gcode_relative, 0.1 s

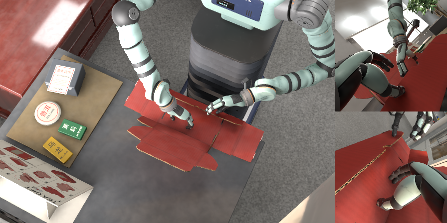R 472 -24 815, 7 -1 -100, -2 100 -1, 49, tips 13 9 104, 17 71 105, 4 70 105. L 402 76 874, 53 -47 -71, -53 47 -70, 49, tips 13 -11 104, 18 -72 105, 3 -72 105. Base. Camera 1112 246 2420, -37 -19 -91, -45 89 0

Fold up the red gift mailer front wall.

T1 G91 G1 X0.0 Y0.0 Z0.0 A0.0 B0.0 C0.0 S48.3
T2 G91 G1 X0.3 Y0.2 Z-0.9 A0.1 B0.2 C0.0 S45.3
T2 M100 (thumb) -1.0 0.5 -0.5
